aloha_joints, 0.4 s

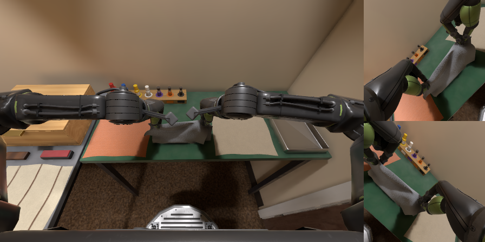R joints 79 42 -84 129 48 -82 72, 423 -86 120, -1 0 -100, 97 25 -1, 0, tips 13 45 123, 23 47 125, 6 55 125, -10 43 56, -22 41 51. L joints 85 42 -90 132 47 -80 77, 415 85 122, 3 0 -100, -96 27 -2, 0, tips 15 -37 125, 17 -51 125, 6 -45 63, -10 -43 56, -22 -42 51. Torso joints 383. Base. Head 0 52. Camera 97 0 545, 62 0 -79, 0 -100 0
[1.484, 0.742, -1.579, 2.295, 0.824, -1.397, 1.343, 0.00, 0.015, -0.037, 0.125, 0.017, -0.051, 0.125, 0.006, -0.045, 0.063, -0.010, -0.043, 0.056, -0.022, -0.042, 0.051, 1.384, 0.735, -1.460, 2.248, 0.844, -1.440, 1.264, 0.00, 0.013, 0.045, 0.123, 0.023, 0.047, 0.125, 0.006, 0.055, 0.125, -0.010, 0.043, 0.056, -0.022, 0.041, 0.051, 0.383, 0.000, 0.000, 0.000, 0.001, 0.906]

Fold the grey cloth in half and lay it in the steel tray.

[1.433, 0.721, -1.597, 2.156, 0.779, -1.300, 1.268, 0.00, 0.017, -0.060, 0.115, 0.021, -0.029, 0.115, 0.007, -0.045, 0.064, -0.010, -0.044, 0.055, -0.021, -0.042, 0.051, 1.341, 0.710, -1.476, 2.104, 0.805, -1.343, 1.184, 0.00, 0.018, 0.064, 0.115, 0.020, 0.039, 0.121, 0.006, 0.048, 0.121, -0.010, 0.043, 0.056, -0.021, 0.041, 0.051, 0.383, 0.000, 0.000, 0.000, -0.001, 0.905]
